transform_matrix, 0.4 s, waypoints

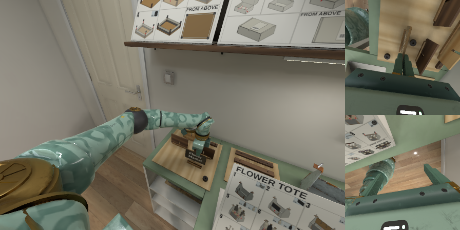R 313 -441 1064, 0 0 -100, 0 -100 0, 110. L 547 181 927, 1 -1 -100, 99 13 1, 4. Base. Head 35 34. Camera 118 51 1459, 68 48 -56, 57 -82 0
right matrix: 1.000 -0.002 -0.001 0.313 -0.002 -1.000 -0.001 -0.441 -0.001 0.001 -1.000 1.064; gripper: 0.110
left matrix: -0.127 0.992 0.012 0.547 0.992 0.127 -0.010 0.181 -0.011 0.011 -1.000 0.927; gripper: 0.004
base: 0.000 0.000 0.000
head: 0.612 0.594

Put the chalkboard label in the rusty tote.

right matrix: 1.000 -0.002 0.000 0.313 -0.002 -1.000 -0.001 -0.441 0.000 0.001 -1.000 1.064
left matrix: -0.314 0.949 0.004 0.538 0.949 0.314 -0.010 0.181 -0.010 0.001 -1.000 1.024; gripper: 0.000
head: 0.609 0.594
